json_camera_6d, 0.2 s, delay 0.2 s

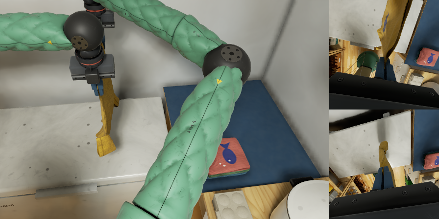R -230 -234 908, -2 76 65, 99 -8 12, 3. L -195 -56 741, -5 60 80, 99 -8 12, 3. Camera 945, 3 -69 -73
{"right": {"position": [-0.230, -0.234, 0.908], "rotation": [-0.145, -0.643, 0.752, 0.989, -0.080, 0.123], "gripper": 0.003}, "left": {"position": [-0.195, -0.056, 0.741], "rotation": [-0.137, -0.799, 0.586, 0.989, -0.081, 0.121], "gripper": 0.003}}

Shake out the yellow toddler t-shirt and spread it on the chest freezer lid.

{"right": {"position": [-0.250, -0.235, 0.897], "rotation": [-0.143, -0.645, 0.750, 0.990, -0.089, 0.113], "gripper": 0.000}, "left": {"position": [-0.214, -0.056, 0.730], "rotation": [-0.133, -0.799, 0.587, 0.990, -0.083, 0.112], "gripper": 0.000}}
